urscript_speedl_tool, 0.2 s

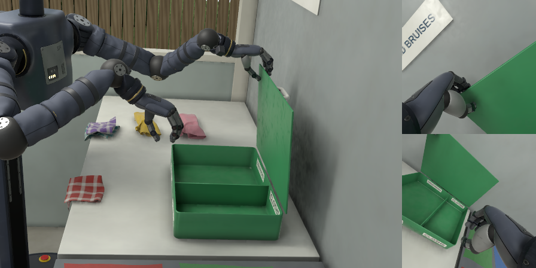R -56 540 1233, 17 98 1, 98 -17 8, 26, tips 15 26 124, 21 67 125, 4 67 125, -12 67 122, -28 69 109. L 246 452 1609, 55 83 4, -83 56 -6, 22, tips 14 -29 124, 21 -65 125, 4 -66 125, -12 -67 122, -28 -68 109. Base. Camera 832, 3 39 92, 100 -8 0

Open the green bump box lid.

speedl(in_tool([0.000, 0.000, 0.000, 0.00, 0.00, 0.00]), a=5) # right
rq_move(188) # right
set_thumb([0.000, 0.000, 0.000]) # right
set_index([0.000, 0.000, 0.000]) # right
set_middle([0.000, 0.000, 0.000]) # right
set_ring([0.000, 0.000, 0.000]) # right
set_little([0.000, 0.000, 0.000]) # right
speedl(in_tool([0.001, -0.066, 0.047, -0.18, -0.01, 0.01]), a=5) # left
rq_move(198) # left
set_thumb([0.005, 0.003, 0.000]) # left
set_index([0.000, 0.000, 0.000]) # left
set_middle([0.000, 0.000, 0.000]) # left
set_ring([0.000, 0.000, 0.000]) # left
set_little([0.000, 0.000, 0.000]) # left
set_base([0.000, 0.000, 0.00])
